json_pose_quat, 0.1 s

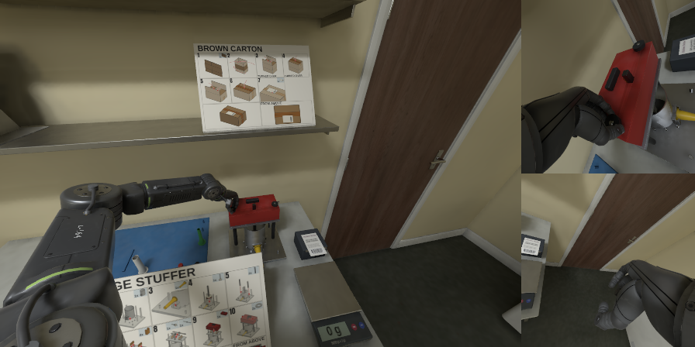R 493 -269 509, 0 0 -100, 100 0 0, 17, tips 14 19 90, 14 60 91, 5 37 63, -9 34 55, -18 33 50. L 571 440 252, 0 0 -100, -100 -4 0, 18, tips 21 -24 104, 19 -56 105, 4 -54 105, -8 -36 47, -18 -35 43. Base. Head 30 31. Camera 132 46 786, 74 43 -52, 50 -87 0
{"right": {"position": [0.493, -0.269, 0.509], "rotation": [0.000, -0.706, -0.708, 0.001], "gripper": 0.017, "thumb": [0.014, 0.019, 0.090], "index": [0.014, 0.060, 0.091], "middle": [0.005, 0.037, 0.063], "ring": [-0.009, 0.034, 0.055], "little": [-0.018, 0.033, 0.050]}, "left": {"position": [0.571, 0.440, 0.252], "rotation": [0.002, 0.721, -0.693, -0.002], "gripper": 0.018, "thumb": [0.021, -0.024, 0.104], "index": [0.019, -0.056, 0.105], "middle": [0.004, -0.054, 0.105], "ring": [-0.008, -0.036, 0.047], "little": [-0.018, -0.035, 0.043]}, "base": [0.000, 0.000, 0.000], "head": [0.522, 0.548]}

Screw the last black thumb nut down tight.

{"right": {"gripper": 0.016, "ring": [-0.009, 0.034, 0.056], "little": [-0.018, 0.033, 0.051]}, "left": {"position": [0.570, 0.440, 0.252], "rotation": [0.002, 0.718, -0.696, -0.002], "gripper": 0.019, "thumb": [0.021, -0.023, 0.104], "index": [0.019, -0.057, 0.105], "middle": [0.004, -0.055, 0.105], "ring": [-0.008, -0.035, 0.047], "little": [-0.018, -0.034, 0.044]}, "head": [0.520, 0.549]}
